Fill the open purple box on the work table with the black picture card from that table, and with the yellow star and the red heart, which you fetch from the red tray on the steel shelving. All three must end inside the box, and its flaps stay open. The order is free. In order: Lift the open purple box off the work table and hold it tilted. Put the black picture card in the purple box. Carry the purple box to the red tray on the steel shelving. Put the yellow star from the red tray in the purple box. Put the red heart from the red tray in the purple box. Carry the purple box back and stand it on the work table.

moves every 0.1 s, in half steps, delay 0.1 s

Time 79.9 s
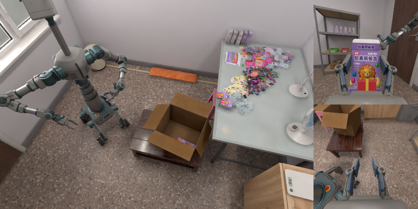C556 R312850427580557482478500402036e199780448 L373838493453474416413500549071e395837617

B500496498
B500496498
B501496497
B501496497
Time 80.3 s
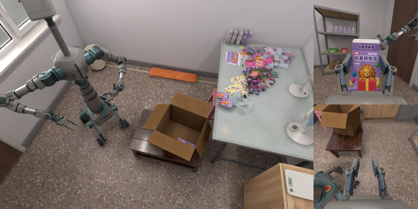C556 R310850426580557481477500403036e198780447 L371838491452474416413500550071e394837615

B501495497
B501495497
B501495497
B501495497
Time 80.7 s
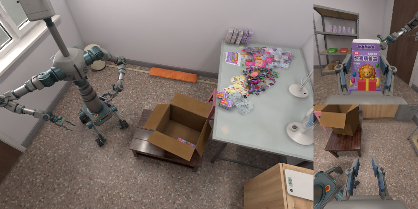C556 R308850424580557481476500403036e195780446 L369838489451474417414500551071e394837613

B501495497
B501495497
B500494497
B500494496
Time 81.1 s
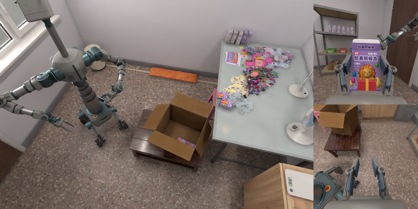C556 R305850423579557480476500403036e193780446 L368839486450474417414500551071e393837610

B501495496
B501495497
B501495497
B501495497
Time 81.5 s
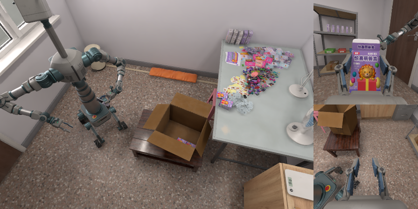C556 R302850421579557479474500403036e191780445 L365839484450474418415500552071e392837607

B501495497
B501494497
B501494496
B501495497
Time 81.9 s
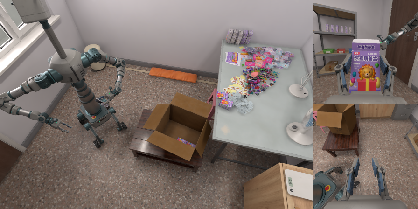C556 R300850419579557478474500404036e188780444 L363838481449474418415500553071e391837605

B501496497
B501496497
B500496497
B500496498
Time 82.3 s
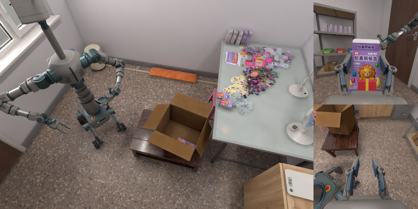C556 R297850417579557478473500404036e186780444 L362839479448474419416500554071e391837603

B501496498
B501496498
B500497498
B500497498
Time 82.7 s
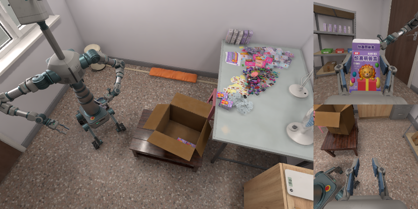C556 R296850416579557477472500404036e185780443 L360839478448474419416500554071e390837601

B501497498
hold
B500498499
hold
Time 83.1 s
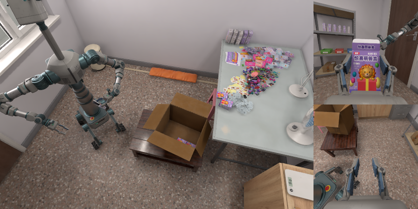C556 R294850415579557477472500404036e184780443 L359839477447474419416500555071e389837600

hold
B500499499
hold
hold
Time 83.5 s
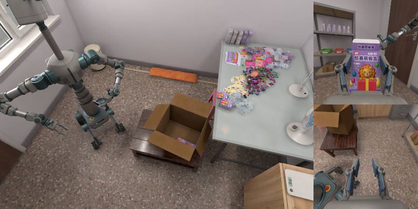C556 R294850415579557477471500404036e183780443 L359839476447474419416500555071e389837599

B501498499
B501496498
B501494496
B501492495
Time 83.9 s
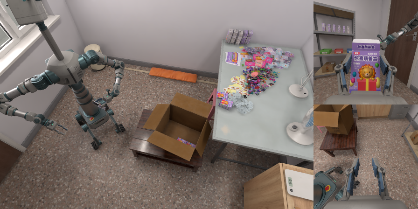C556 R292850414578557476471500404036e181780443 L358839475447474420417500555071e389837597

B502490494
B502488493
B502487492
B502485491
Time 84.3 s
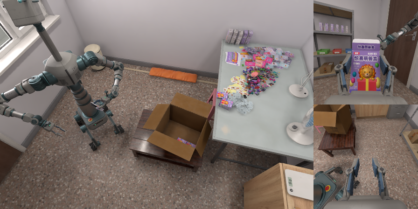C556 R287850411578557475469500405036e176780441 L353839470445474421418500557071e387837592

B503485490
B503484490
B503483490
B502483490
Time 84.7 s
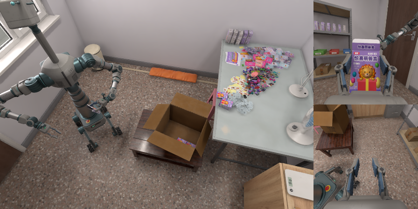C556 R278850406577557472466500406036e169780440 L347839463443474422420500560071e384837584

B502484489
B503484489
B503484490
B502485491
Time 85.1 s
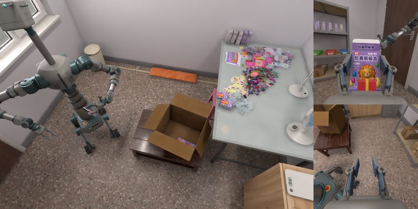C556 R269850401576557470463500407036e161780439 L340838456440474424422500562071e381837576

B502487492
B502488493
B502490494
B501492495
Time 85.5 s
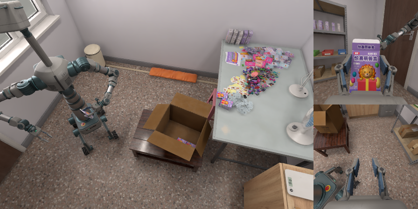C556 R263850398576557468461500408036e156780438 L334838451438474426423500564071e378837570

B501494496
B501495497
hold
hold
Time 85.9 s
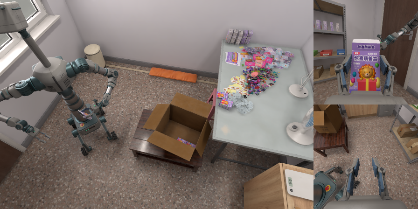C556 R260850397575557468460500408036e154780437 L332838450438474426424500564071e377837568

hold
B501500499
hold
B502500499
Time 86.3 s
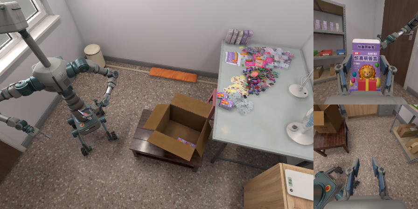C556 R260850396575557467460500408036e154780437 L332839449438474426424500565071e377837568

hold
B503500499
B503500498
B503500498
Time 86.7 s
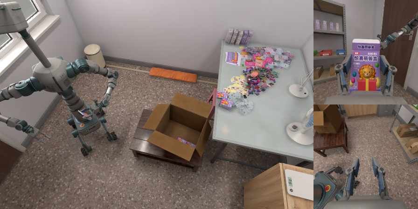C556 R260850396575557467460500408036e154780437 L332838448437474427424500565071e378837566

B504500498
B504500498
B504499498
B504499498
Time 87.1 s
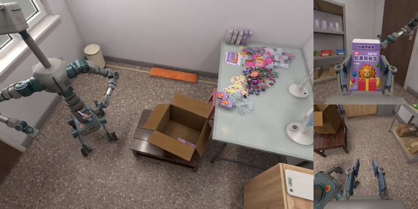C556 R260850394575557467459500409036e154780436 L333839446437474427424500565071e379837564

B505500497
B505500497
B505500497
B505500497
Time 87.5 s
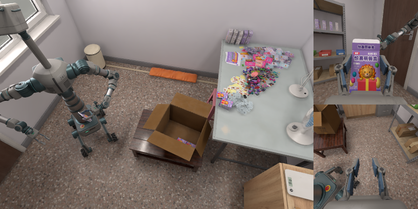C556 R260850392575557466459500409036e154780435 L333839444436474427425500566071e380837561

B506500497
B506500498
B506500498
B505500497
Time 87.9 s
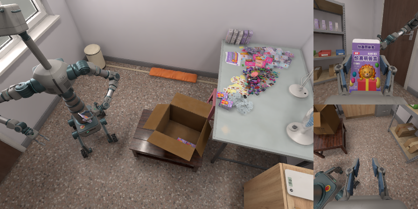C556 R261850390574557466458500409036e155780434 L334839441436474428425500567071e382837559

B505499497
B505499497
B505500497
B505500497
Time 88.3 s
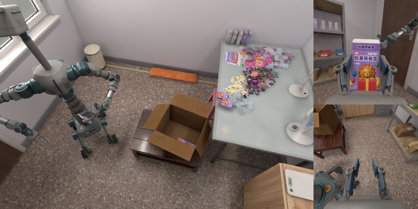C556 R260850389574557465457500410036e155780433 L334838439435474428426500567071e383837556

B505500497
B505500497
B505500498
B505500498
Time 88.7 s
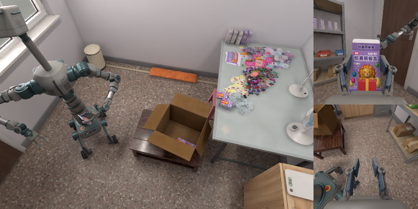C556 R261850387574557464456500410036e156780432 L335838437435474429426500568071e385837553

B504500498
B504500498
B503500498
B503500498
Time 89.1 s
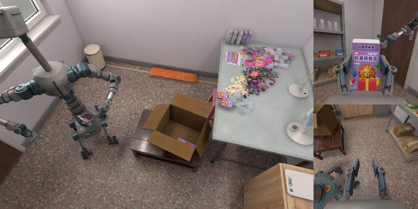C556 R261850386574557464456500410036e156780432 L335838435434474429427500568071e386837551

B503500499
B502500499
B502500499
hold
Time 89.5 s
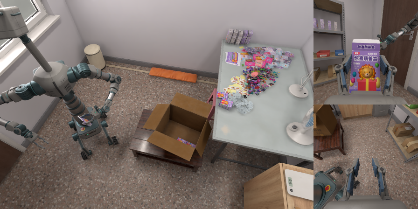C556 R261850385573557464455500410036e157780431 L336838434434474430427500569071e387837550

hold
B500499499
hold
B501500500
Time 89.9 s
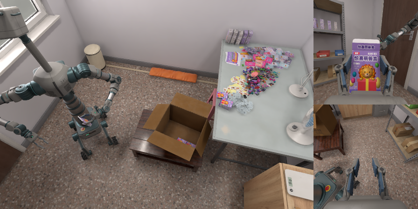C556 R261850385573557463455500411036e156780431 L335838434434474430427500569071e387837549

hold
hold
B501500499
B502500498
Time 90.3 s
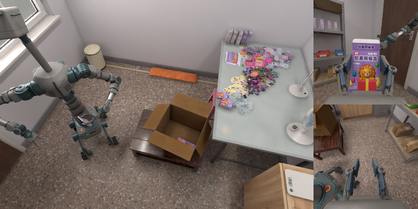C556 R261850384573557463455500411036e157780431 L336838433434474430427500569071e387837549

B503500498
B503500499
B503500499
B503500498
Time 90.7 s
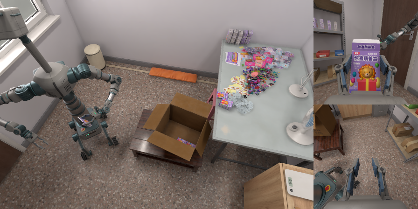C556 R261850383573557463455500411036e157780430 L336839432433474430428500569071e388837547

B504500498
B504500498
B504499498
B505499497
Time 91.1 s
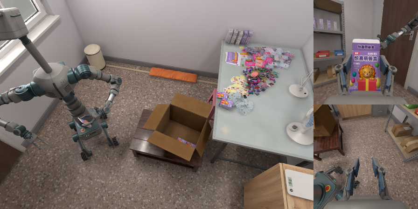C556 R261850382573557463454500411036e157780430 L336839430433474431428500569071e389837545

B505500497
B505500497
B505500497
B505500497
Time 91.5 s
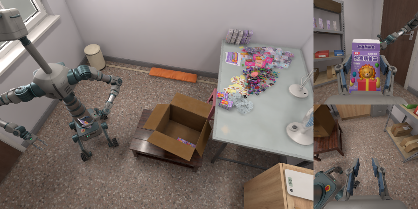C556 R261850380573557462453500412036e157780429 L336838427432474431429500570071e390837542

B505500498
B506500498
B506500497
B506500497
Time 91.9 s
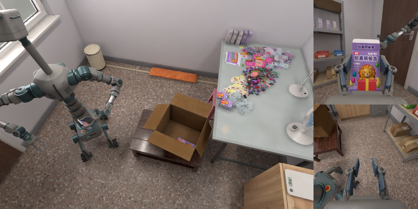C556 R261850378572557461453500412036e158780428 L337839425432474432429500571071e392837539

B505499497
B505499497
B505500497
B506500497
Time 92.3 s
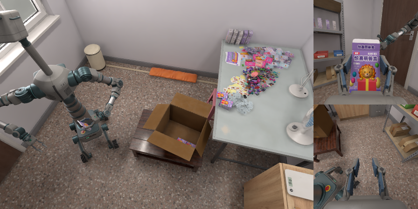C556 R261850376572557461452500412036e158780427 L337838422431474432430500571071e393837536

B505500497
B505500497
B505500498
B504500498
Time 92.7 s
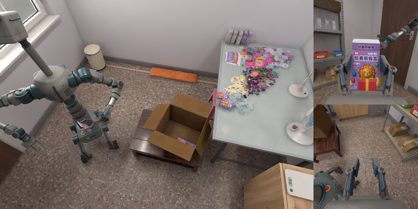C556 R261850375572557460451500413036e159780426 L338838420431474433430500572071e394837533

B504500498
B504500498
B504499498
B503500498
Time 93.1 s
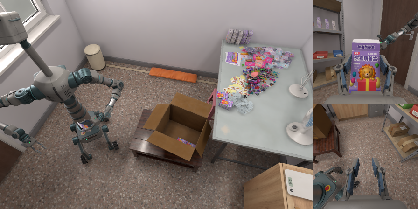C556 R261850373571557460451500413036e159780425 L338839418430474433431500572071e395837531

B503500498
hold
B502500499
hold
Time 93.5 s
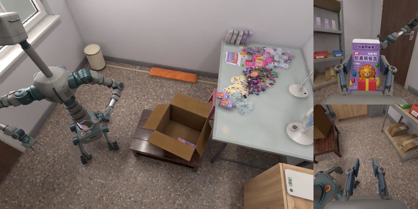C556 R261850372571557459450500413036e159780425 L338838417430474434431500573071e396837530

B501500499
hold
hold
hold
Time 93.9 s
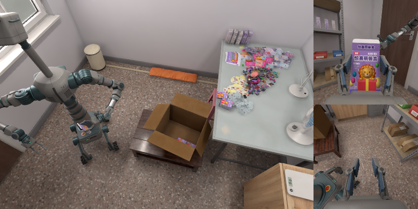C556 R261850372571557459450500413036e159780425 L338838417430474434431500573071e396837529

B501500500
hold
B502500499
hold
B502500499
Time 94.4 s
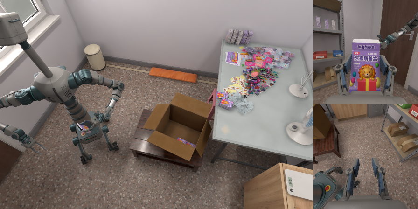C556 R261850372571557459450500413036e159780424 L338838416430474434431500573071e396837528

B503500499
B503499498
B503499498
B504500498
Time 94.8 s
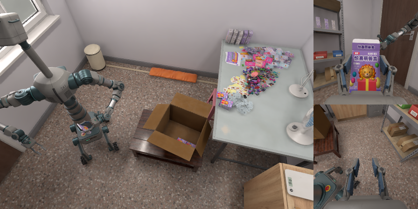C556 R261850371571557459450500414036e159780424 L338839415429474434432500573071e397837527

B504500498
B504500498
B504500498
B505500497
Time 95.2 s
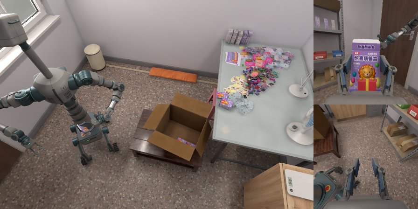C556 R261850369571557458449500414036e160780423 L338838413429474435432500573071e398837524

B505500497
B505500498
B505500498
B506500497
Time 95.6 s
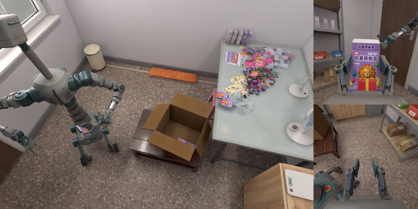C556 R261850368570557458449500414036e160780422 L339839411429474435433500574071e399837522

B506500497
B505499497
B505499497
B505500497
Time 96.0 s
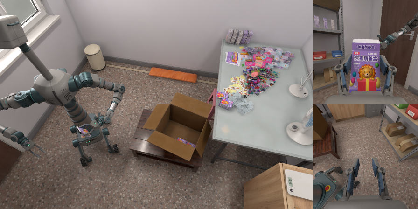C556 R260850366570557457448500415036e160780421 L339839408428474436433500575071e400837518

B506500497
B506500497
B505500497
B505500497
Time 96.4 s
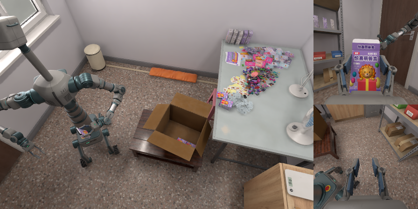C556 R260850364569557457447500415036e161780420 L339839405427474436434500575071e401837515

B505500497
B505500498
B504499498
B504499498
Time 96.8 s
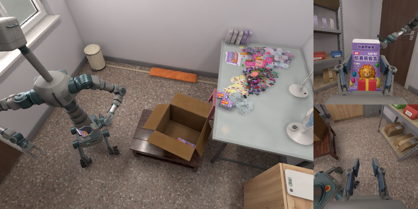C556 R260850362569557456446500416036e161780419 L340839403427474437435500576071e402837513

B504500498
B504500498
B503500498
B503500498
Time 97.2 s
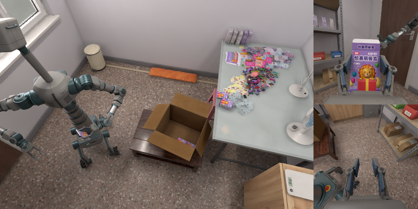C556 R260850361569557456446500416036e161780418 L340839401427474437435500576071e403837510

B503500498
hold
B502500499
hold
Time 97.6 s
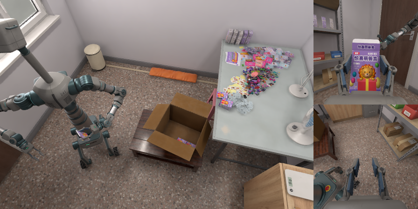C556 R260850360569557455445500416036e162780418 L340839400426474438435500576071e404837509

hold
hold
hold
B501500500
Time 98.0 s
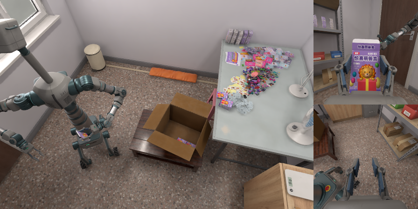C556 R260850360569557455445500416036e162780418 L340838400426474438436500576071e404837509

hold
B501500499
B501500499
B502500499
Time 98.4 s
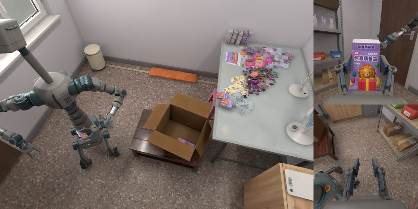C556 R260850359569557455445500416036e162780418 L340838399426474438436500577071e404837508

B503500499
B503500498
B503500498
B503500498
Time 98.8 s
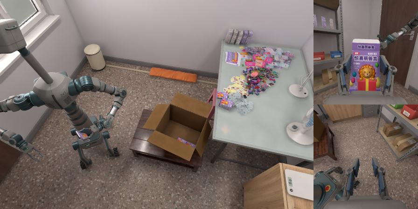C556 R260850358568557455445500417036e162780417 L340839398426474438436500577071e405837507

B504500498
B504499498
B504499498
B504500498
